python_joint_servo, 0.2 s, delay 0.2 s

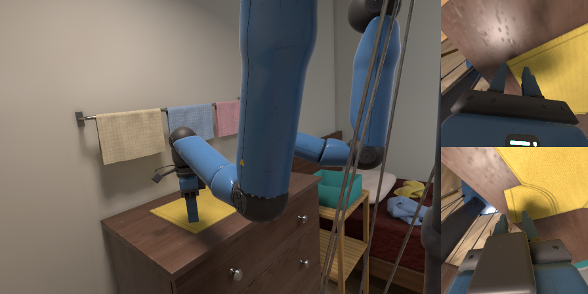R joints -22 -3 114 0 -111 -37, 383 -94 238, -1 0 -100, 85 -52 0, 33. L joints -13 6 105 0 -110 -114, 453 132 242, 0 0 -100, 80 -60 0, 33. Torso joints 844. Base. Camera -107 534 558, 71 -68 -18, -70 -70 -10
right.servo_j([-0.381, -0.054, 1.986, -0.001, -1.938, -0.639])
right.gripper.move(0.033)
left.servo_j([-0.219, 0.096, 1.828, 0.003, -1.926, -1.997])
left.gripper.move(0.033)
torso.move(0.844)
base.move(0.000, 0.000, 0.000)

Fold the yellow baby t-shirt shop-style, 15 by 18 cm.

right.servo_j([-0.394, -0.050, 1.976, -0.002, -1.932, -0.657])
left.servo_j([-0.223, 0.065, 1.846, 0.004, -1.911, -2.126])
